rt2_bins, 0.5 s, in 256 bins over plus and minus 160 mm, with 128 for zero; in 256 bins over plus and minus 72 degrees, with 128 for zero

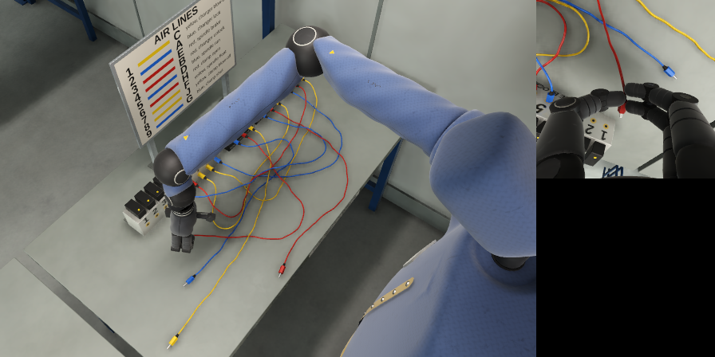R 730 66 946, 9 2 -100, -54 84 -3, 0, tips 0 -12 158, 15 7 159, -15 11 161. Base. Camera 125 410 2230, 36 -42 -83, -76 -65 0

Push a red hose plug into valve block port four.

0 182 66 106 128 125 88 255 128 128 128 128 128 128 128 128 128 128 128 128
